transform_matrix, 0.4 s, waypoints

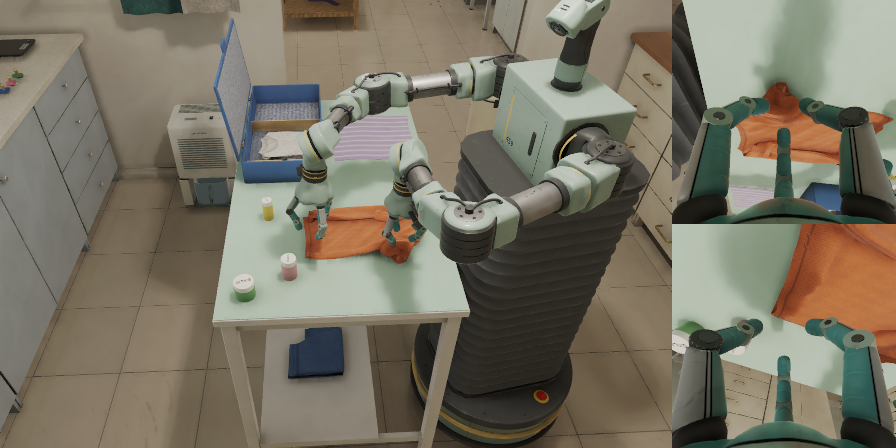R 617 -30 940, 7 6 -100, -95 31 -4, 55, tips 0 -36 147, 31 18 146, -30 17 147. L 408 48 939, -1 -4 -100, 85 53 -3, 39, tips 0 28 147, 24 -14 147, -24 -14 146. Base. Camera 777 989 1855, -16 -73 -66, -98 22 -1
right matrix: -0.304 -0.950 0.067 0.617 -0.949 0.308 0.062 -0.030 -0.080 -0.045 -0.996 0.940; gripper: 0.055; thumb: 0.000 -0.036 0.147; index: 0.031 0.018 0.146; middle: -0.030 0.017 0.147
left matrix: -0.527 0.850 -0.008 0.408 0.850 0.526 -0.036 0.048 -0.027 -0.026 -0.999 0.939; gripper: 0.039; thumb: 0.000 0.028 0.147; index: 0.024 -0.014 0.147; middle: -0.024 -0.014 0.146
base: 0.000 0.000 0.000

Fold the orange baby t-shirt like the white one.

right matrix: -0.304 -0.950 0.067 0.625 -0.949 0.308 0.062 -0.027 -0.080 -0.045 -0.996 0.859; thumb: 0.000 -0.036 0.146; middle: -0.031 0.018 0.146
left matrix: -0.526 0.850 -0.008 0.403 0.850 0.526 -0.036 0.044 -0.027 -0.026 -0.999 0.857; gripper: 0.040
